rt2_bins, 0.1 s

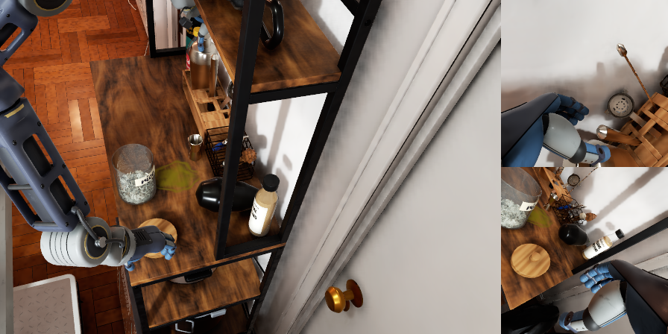R 559 -134 161, 0 0 -100, 94 33 0, 53, tips 12 7 105, 18 72 105, 4 72 105, -11 73 103. L 840 379 242, 0 0 -100, -100 0 0, 54, tips 13 -6 105, 18 -73 105, 4 -73 105, -10 -74 102. Camera 538 -520 916, 30 56 -77, 94 -33 12

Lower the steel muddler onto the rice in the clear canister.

0 128 128 128 128 128 128 87 128 128 128 128 128 128 128 128 128 128 128 128 129 129 125 128 128 128 84 128 127 128 128 130 128 128 130 128 128 130 128
